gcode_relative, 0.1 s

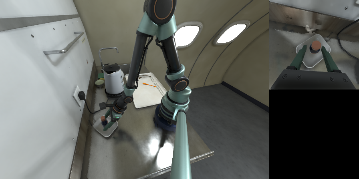R 296 247 931, 45 37 -81, 73 -68 9, 54. Camera 23 387 1400, 39 -66 -65, -86 -51 0

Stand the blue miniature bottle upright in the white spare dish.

G91 G1 X-2.0 Y-2.2 Z6.1 A-0.9 B0.6 C0.0 S53.8
